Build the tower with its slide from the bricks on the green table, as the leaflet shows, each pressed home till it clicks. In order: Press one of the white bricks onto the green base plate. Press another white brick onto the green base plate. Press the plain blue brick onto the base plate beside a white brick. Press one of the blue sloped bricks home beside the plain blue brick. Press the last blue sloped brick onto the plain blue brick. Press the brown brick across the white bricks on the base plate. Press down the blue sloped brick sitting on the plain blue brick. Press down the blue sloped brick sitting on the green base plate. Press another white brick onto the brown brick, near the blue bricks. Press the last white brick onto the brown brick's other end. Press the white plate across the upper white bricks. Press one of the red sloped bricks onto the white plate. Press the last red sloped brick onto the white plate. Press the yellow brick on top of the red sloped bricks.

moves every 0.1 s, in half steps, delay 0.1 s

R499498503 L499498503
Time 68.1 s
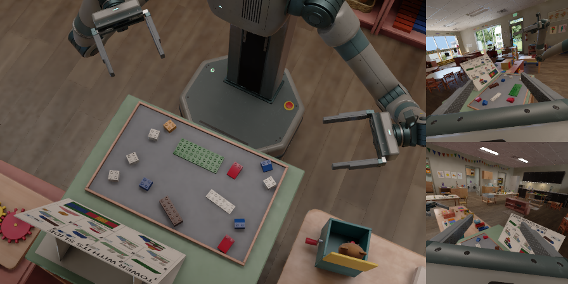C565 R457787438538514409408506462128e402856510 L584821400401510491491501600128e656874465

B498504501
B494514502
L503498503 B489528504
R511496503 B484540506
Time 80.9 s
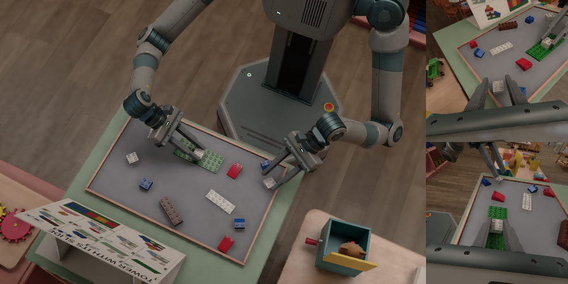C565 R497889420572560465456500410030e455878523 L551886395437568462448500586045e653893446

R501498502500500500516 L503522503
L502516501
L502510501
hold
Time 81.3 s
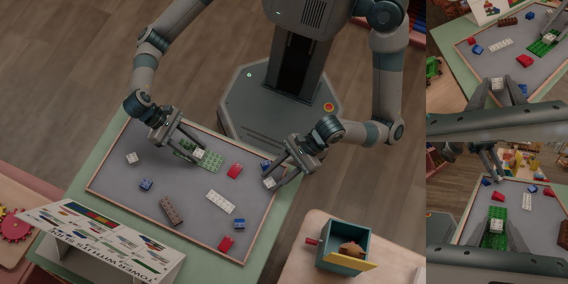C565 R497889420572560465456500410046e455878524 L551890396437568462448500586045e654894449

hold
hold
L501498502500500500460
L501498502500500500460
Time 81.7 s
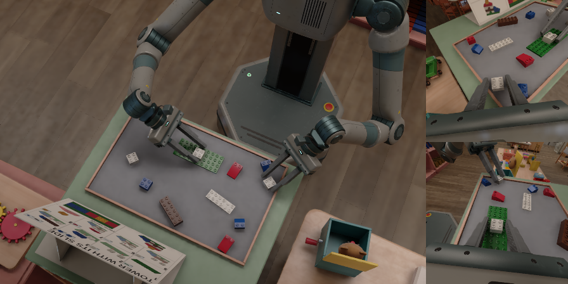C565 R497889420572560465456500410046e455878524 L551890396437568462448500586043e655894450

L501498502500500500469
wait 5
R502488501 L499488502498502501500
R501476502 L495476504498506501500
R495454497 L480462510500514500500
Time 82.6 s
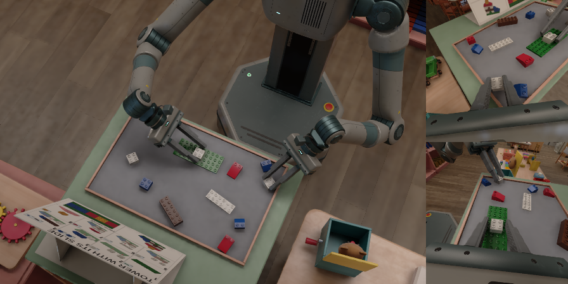C565 R497889420572560465456500410046e455878523 L551890396437568462449500586030e655894449

R487440491 L463452517500524500500
R464436477501502502500e484464459 L447452525500536500500
R440446463501502504500 L436456531500544500500e457468444
R412464448502502506500 L431464534500548500500
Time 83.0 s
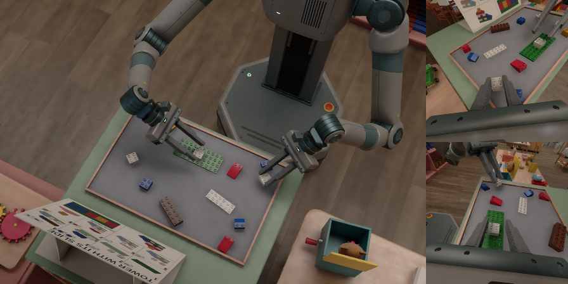C565 R495881419571561465456500410046e452874520 L546883398434568469458500591030e651891443

R397484436504502507500 L429472535500548500500
R389502430504504507500 L429478535500548500500
R387512430505504509500 L429484535500550500500
R392520433503504510500 L429488535501550502500
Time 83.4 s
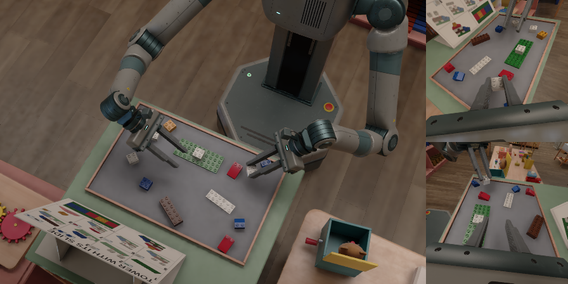C565 R477878408569564465455501411046e449862508 L533879404428569490487501599030e642885433

R398522440503504510500 L429492535501550502500
R413524450502504508500 L429498535501550502500
R428520458502504506500 L429504535500548500500e430474474
R449516469 L433510534500546500500e428476479
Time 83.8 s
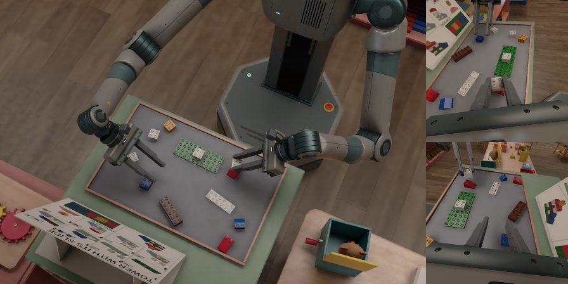C565 R463881399566566465453500411046e448854500 L522878408428568508512500599030e635881428

R467510480501502504500 L436518533500544500500
R483506490501502504500 L447526527500538500500
L457532523500530500500
L473532516500520500500
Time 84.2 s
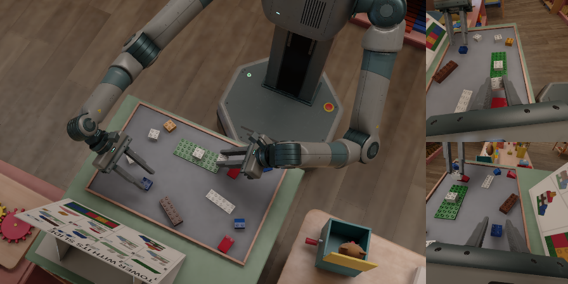C565 R455883394565568465453500412046e449848494 L511881414433569528538500592030e623877425

L484528511
L495518505
hold
hold
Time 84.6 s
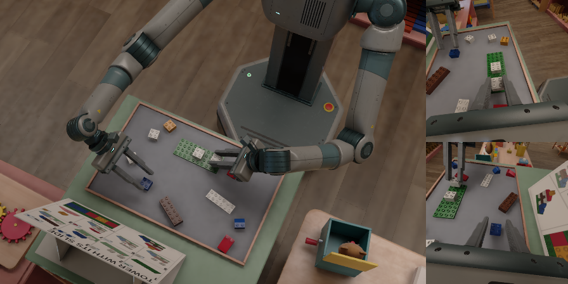C565 R455884394564568465452500412046e449848494 L508885415435569532544500590030e621877425

hold
hold
L502500499
L502502499
L502504499
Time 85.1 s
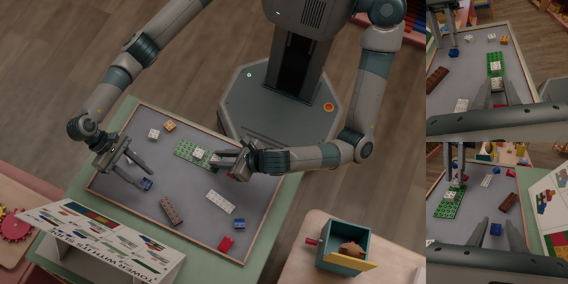C565 R455884394564568465452500412046e449848494 L508886415435569532544500590030e621877425

L502506501
L502506501
L502506501
L502508501
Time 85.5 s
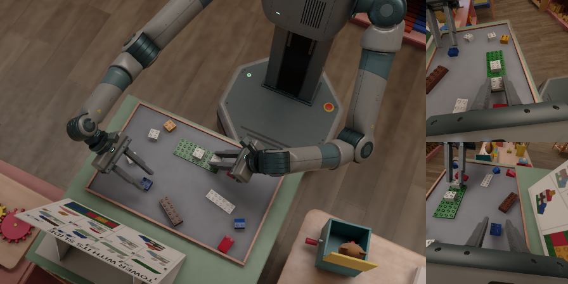C565 R455884394564568465452500412046e449848494 L508887415435569532544500590030e621877426

L502512501
L504520501499500498500
L504528501498500494500
L504526501
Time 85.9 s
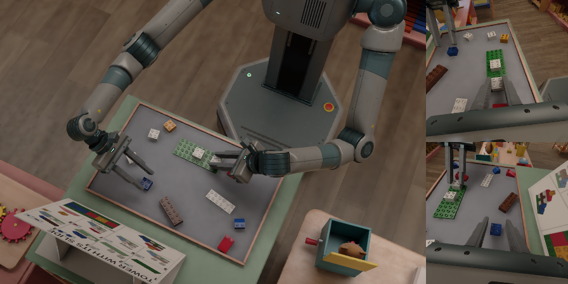C565 R455883395564568465452500412046e449848494 L508888415434568532544500590030e622878426

hold
hold
hold
R502506499 L502518501499500496500
R502514499 L502510501
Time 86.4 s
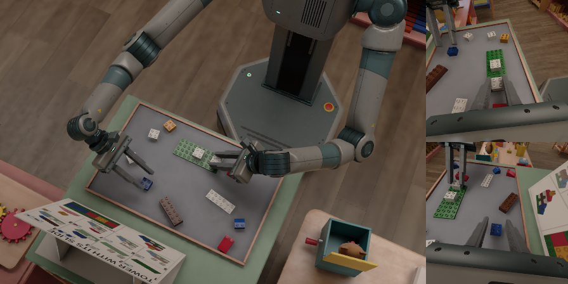C565 R455883395564568465452500412046e449848494 L508888415434568532544500590030e622878426

R502524499 L502506501499500498500
R502530499 L502500501
R502528501 L502500501500500500500
R502524501 L502500501500500500516
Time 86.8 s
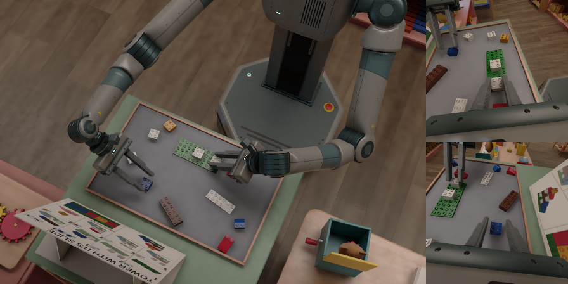C565 R455887394564568465452500412046e449849494 L508888415434568532544500590030e622878426

R501516502
hold
R502502501
hold
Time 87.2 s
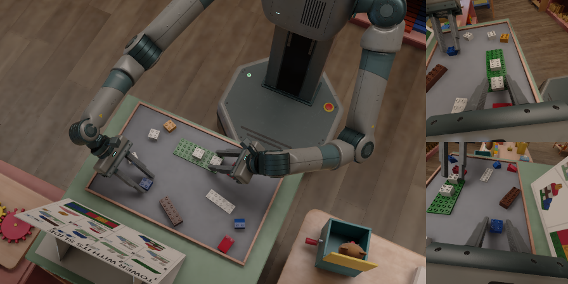C565 R455891394564568465452500412046e450850494 L508889415435568532544500590046e622878426

R502498501498500501460
R502498501498500501460
R501498502500500500469
hold
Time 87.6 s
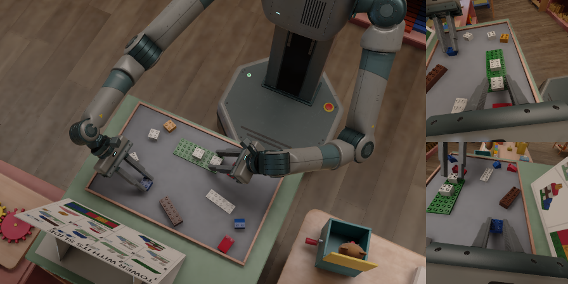C565 R455891394564568465452500412030e450851494 L508889415435568532544500590046e622878426

hold
hold
R508490506 L504488499498498501500
R514482513 L512478497498496501500e502500499
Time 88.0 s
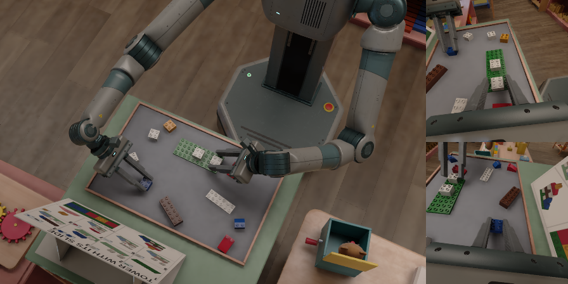C565 R455891394564568465452500412030e450850494 L508889415435568532544500590046e622878426

R530474527e497528528 L530468487500486500500
R549470542498498501500 L550462478500476500500
R571470561 L571462465500466500500
R588470577500496500500 L586466459500460500500
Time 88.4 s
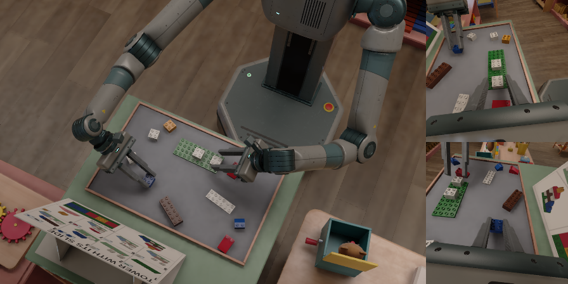C565 R460887398564569465452499412030e449857502 L512884413432569526536500593046e628879426

R597476587 L593472455500456500500
R602484589501494498500e502558574 L597476454501454502500e585516520
R599490586e507554569 L597480452501452502500e582518525
R593496580e511548561 L598484451500452500496e579516528
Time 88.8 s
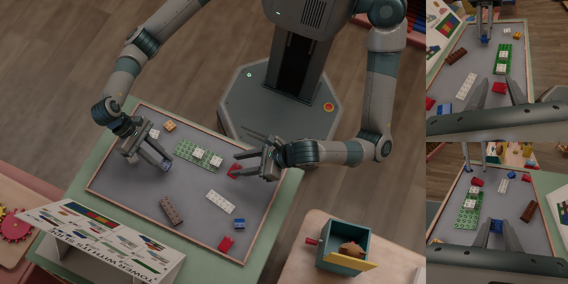C565 R475884411564569466454499411030e448866515 L527879405428568509513500599046e642881429

R580504569499496498500 L598486451500452500500e574512527
R564510557 L598488451500452500500e572510527
R543514540 L599490453500452500500e568510528
R527514523 L598490451500452500500e565508529
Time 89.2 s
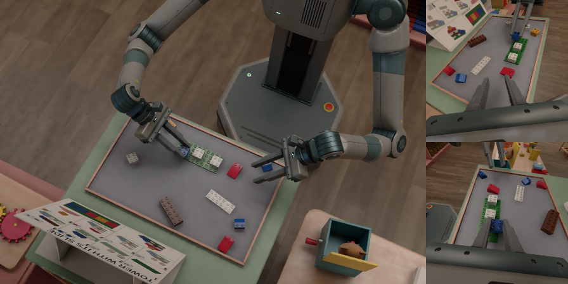C565 R486884421565568467455499411030e449871522 L541878398427568492489500599042e651883432

R514510513 L599490453500454500500e558506529
R508506506502498499500 L598492451500454500500
R503502503 L601494453500452500500
L601494453500452500500
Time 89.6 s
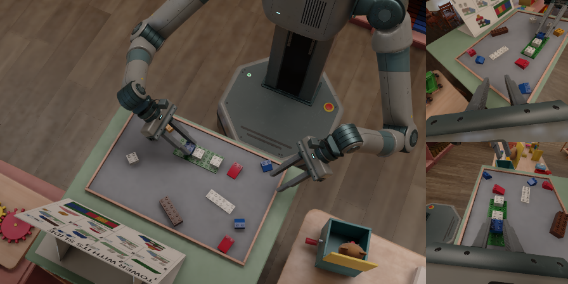C565 R489886424565568467455500411030e450873525 L557876390432568473464500593042e662884437

L601494453499452498500
L599494453498452499500
L599494453499452498500
L599496453500452500500
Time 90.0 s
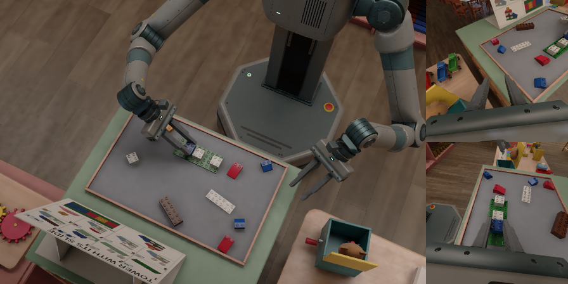C565 R490887424566568468456500410030e450873524 L573876382441568456440500580042e670884441

L596496456500454500500e519506524
L590498460500456500500e514508521
L578496465498462501500e509506516
L565498471498470499500e507504510
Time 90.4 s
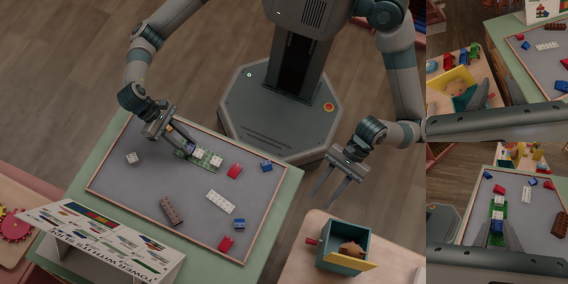C565 R489887424566568468456500410030e450873524 L588875375454568443422500562042e674885445

L546498481499478498500
L532498487499484498500
L519498493
hold
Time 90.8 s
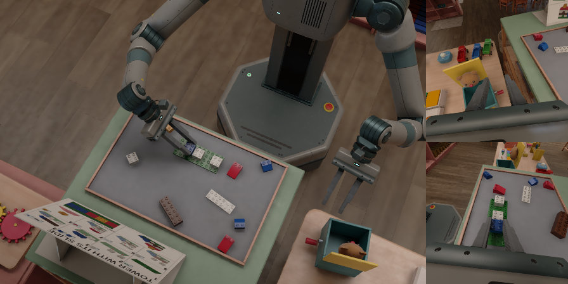C565 R489887424566568468456500410030e450873524 L597875371463568437414500550042e675886447

hold
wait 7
R502500499
R506502498
R506504498
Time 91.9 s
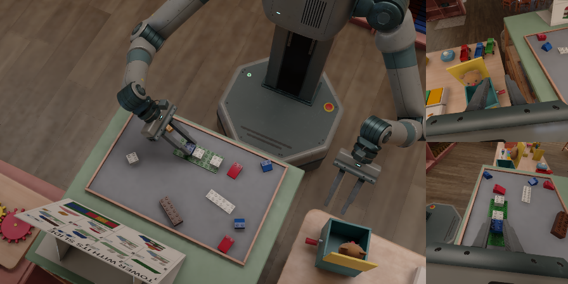C565 R489887424566568468456500410030e450873524 L598875370465568436413501549042e675886447

R504506501
R501506502
R501506502
R501508502
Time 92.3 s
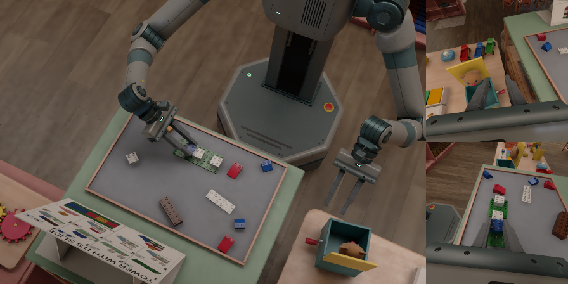C565 R490888424566568468456500410030e450873524 L598875370465568436413501549042e675886447

R501512502
R501520504501500502500
R501528504503500503500
R501524504
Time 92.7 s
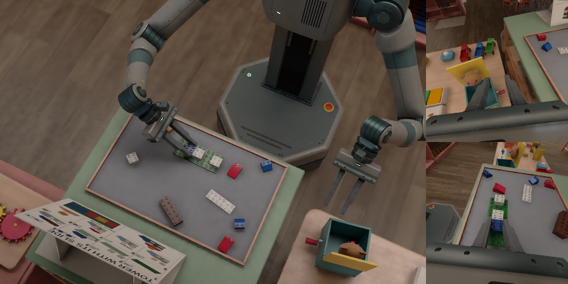C565 R490889424566568468456500410030e451874525 L598875370465568436413501549042e675886447

hold
hold
R501512504502500501500
R501502504500500500516
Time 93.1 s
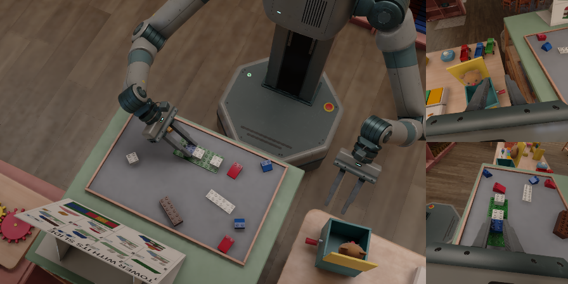C565 R490889424566568468456500410030e451874524 L598875370465568436413501549042e675886447

R501500502
R502494501
R501490502498500501500
R501492504
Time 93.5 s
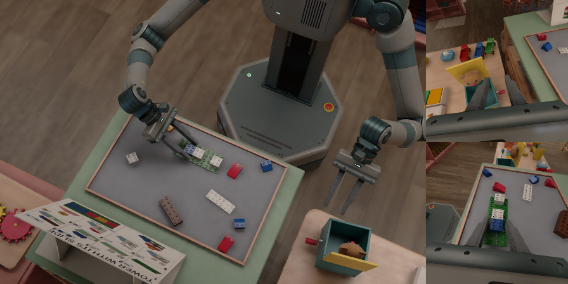C565 R490890424566568468456500410046e451874525 L598875370465568436413501549042e675886447

R501486502
R502474499
R506454492500504500500
R513440482500510500500 L501498502
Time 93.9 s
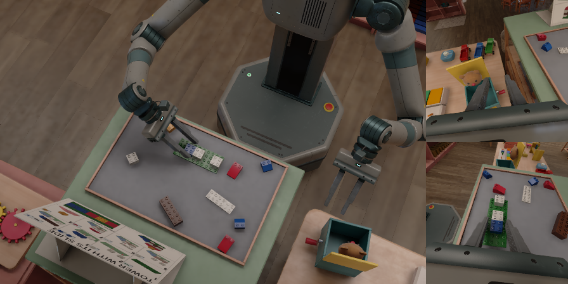C565 R490887424566568467456500410046e450873525 L598875370465568436413501549042e675886447

R528440459500522500500
R542450436500532500500e524504454
R553466416500542500500e539516447
R559478406500546500500e550522442
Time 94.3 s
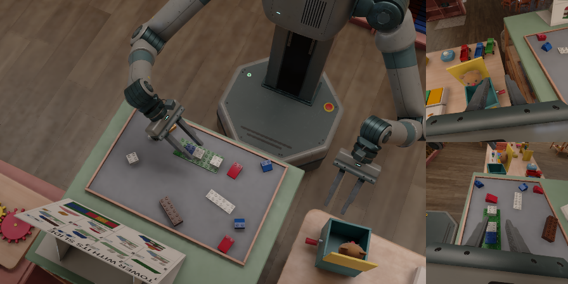C565 R496878415560568458442500418046e452872518 L598875370465568436413501549042e675886447

R560488404498550501500
R560494404498550501500
R560500404498550499500
R560504404498550499500
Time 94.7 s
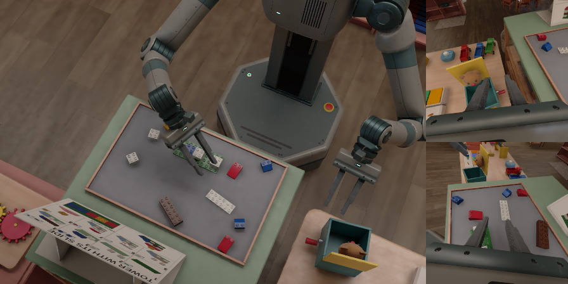C565 R504877401548569445425500434046e459875510 L598875370465568436413501549042e675886447

R560508404498552501500
R560510404498552501500e600524428
R560512404498552501500
R559516406500550500500
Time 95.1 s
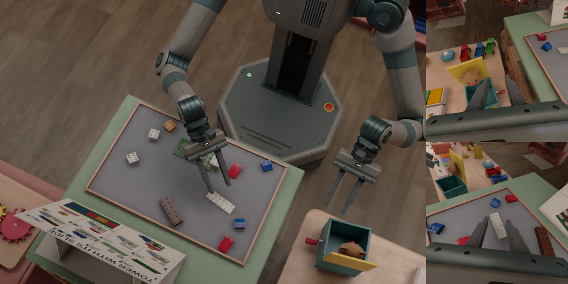C565 R515879383528568432408500461046e476879497 L598875370465568436413501549042e675886447

R557516409500548500500
R555516416500546500500e595494433
R548516426499540502500e570482440
R537512440499534502500e542472449
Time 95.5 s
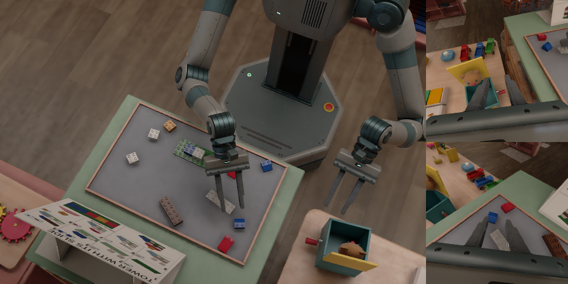C565 R524882368511568428401500486046e492879486 L598875370465568436413501549042e675886447

R525510457499526502500e514468461
R517506472498518501500e496468470
hold
R503500495
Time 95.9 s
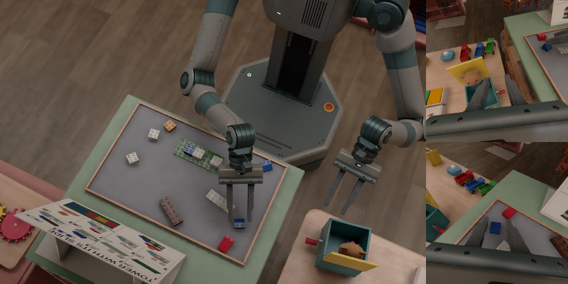C565 R528883362501568427400499498046e493874480 L598875370465568436413501549042e675886447

hold
hold
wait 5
R497504503
R497512503
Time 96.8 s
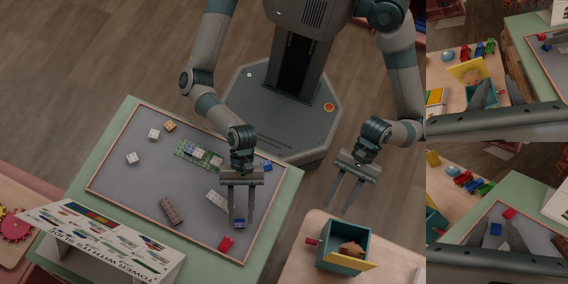C565 R528884362501568426400500498046e492874480 L598875370465568436413501549042e675886447

R497524503e493502506
R499528504e491502507
R499528504e490502507
R501524504e493502504
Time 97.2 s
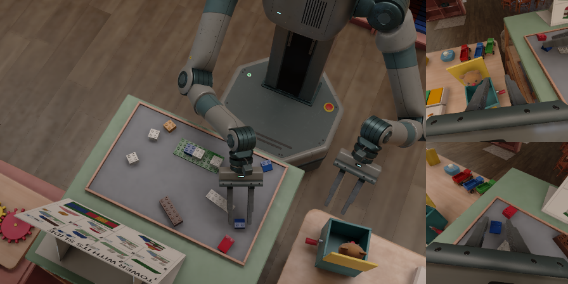C565 R528887362501568427400500499046e492874481 L598875370465568436413501549042e675885447

R501518502
hold
R499504502
R499500502
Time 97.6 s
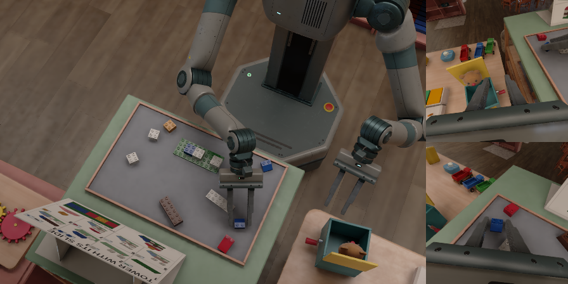C565 R528890362501568426400500498046e491875482 L598875370465568436413501549042e675886447

R499500502500500500460
R499498502500500500460
R499498502500500500463
hold
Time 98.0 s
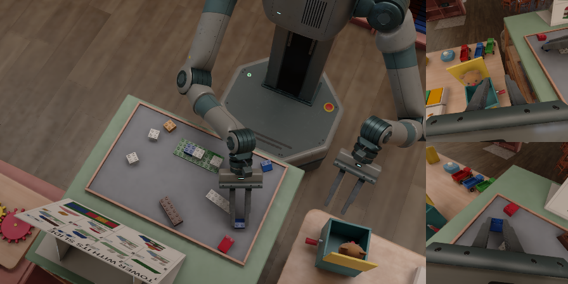C565 R528891362501568427400500498030e491875482 L598875370465568436413501549042e675886447

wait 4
R501488502e491488492 L492498509500496500500
R499476504e480478489 L483500515500492500500
R491462513500494500500e456468492 L468502528500484500500e459516495
R482456526500488500500e444470501 L455504538500478500500e458508483
R476460534500484500500e439478513 L449504541500476500500e472490466
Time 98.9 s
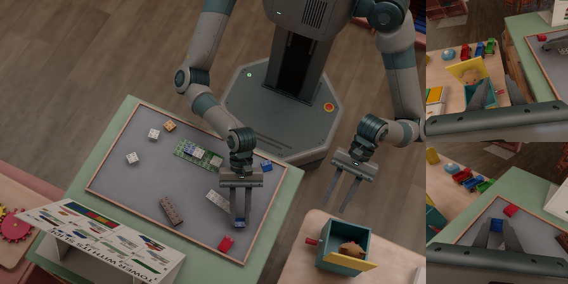C565 R528888362501568427400499498030e488873481 L596876372467568435411500545042e672887447

R474470539499482498500 L451502539498478501500e509450435
R474474539499482498500 L457502537500480500500e537406404
R474478541500482500500 L462504536500482500500e544376386
R472478541500480500500 L466508535500482500500e524364381
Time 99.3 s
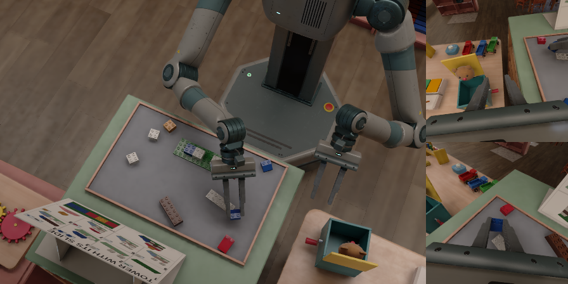C565 R523882369509568427401500488030e476869486 L587876379476568430405501532042e672876433

R468480547500478500500 L465510537502480499500e492372384
R465480552500476500500 L461510540502478501500e456392398
R462480557500474500500 L458508541502476501500e425416413
R465482554502476499500 L459506539502478499500e414442433
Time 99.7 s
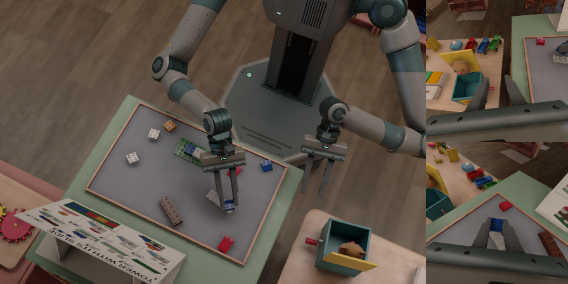C565 R519880375516568428403499477030e469868490 L582878383483568428403500523042e671861420

R471486546501478498500 L462504534502480499500e416454445
R475488538499482498500 L463502531502484499500e422428439
R478490533500484500500 L470502527500486500500e428392431
R478490531500486500500 L476502524500486500500e429376433
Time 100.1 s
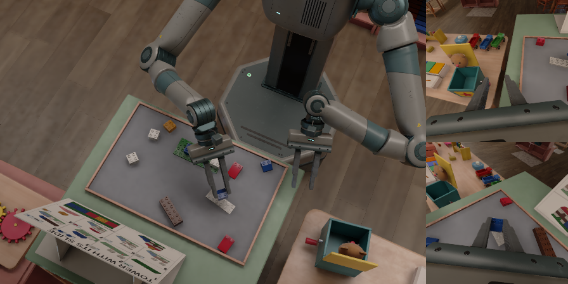C565 R513878383526568431407500464030e458865498 L574879390492568427401500511042e655847406

R480490531500486500500 L477502523500486500500e425380442
R478490533500486500500 L477504523502486499500e419396456
R470490548500478500500 L460506536502480499500e374380459
R456488566500468500500 L444508551502472499500e324374473
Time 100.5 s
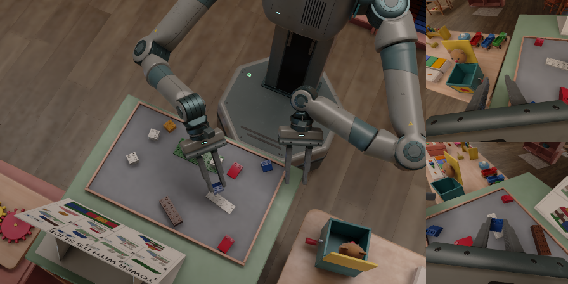C565 R510876387531568433409500458030e454864502 L571880393497568426400500504042e645833399

R441486583500460500500 L432508561502464499500e296378491
R433486594499456498500 L429508564500460500500e298402514
R431488601499452498500 L436506560500464500500e332432525
R433490602500452500500 L444506553500468500500e365458530
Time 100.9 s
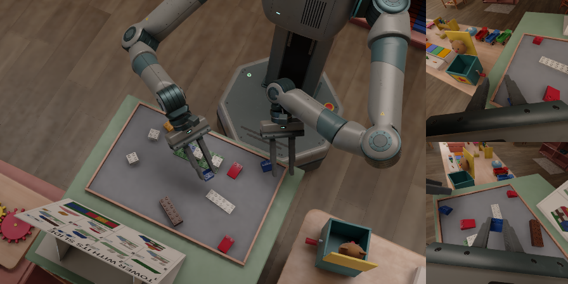C565 R502875399543568440419499442030e444859513 L561882401510568427401500487042e616815397

R433496602500452500500 L460506541502476501500e402476530
R433504602502452499500 L471504529502484501500e437480520
R436516597502454499500 L484502517e461486515
R442528589500456500500 L493500510500496500500
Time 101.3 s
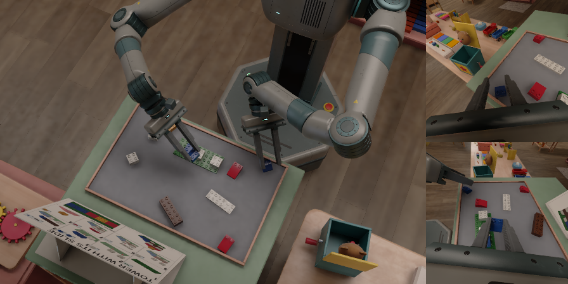C565 R489875417558568456440500420030e435853528 L552883409521568430404500471042e596808402

R455540569500466500500 L499500504
R471554546500478500500
R488554524
R497544511
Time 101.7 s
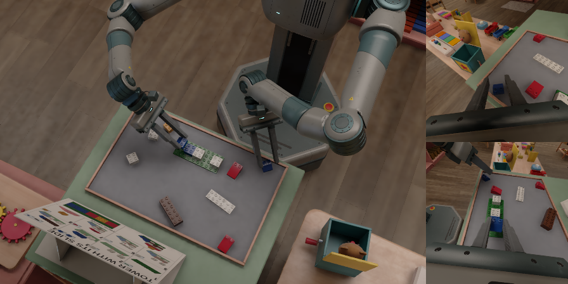C565 R482882427566567467455500411030e434854533 L551883409522568430405500470042e594808402

R501526504
R502514501
hold
hold
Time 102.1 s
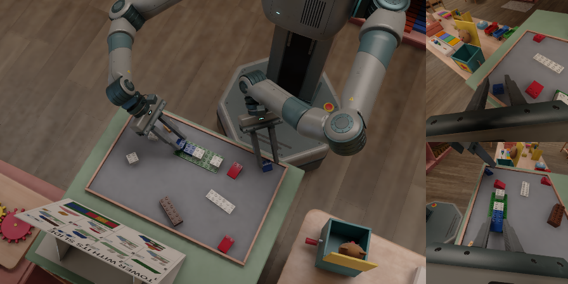C565 R481887428566568467456500410030e434855534 L551883409522568430405500470042e594808402

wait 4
R504496501
R506496498
hold
hold
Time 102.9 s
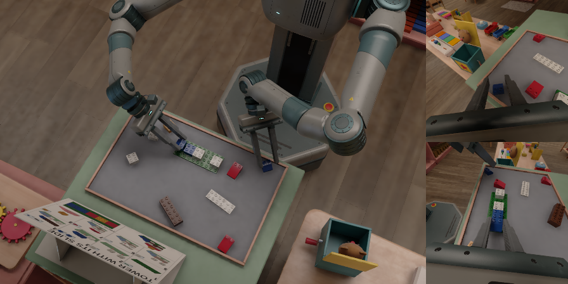C565 R481887428566568467455500410030e434855534 L551884409522568430405500470042e594808402

R502498501
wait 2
R506500500
R508502498
R508504498
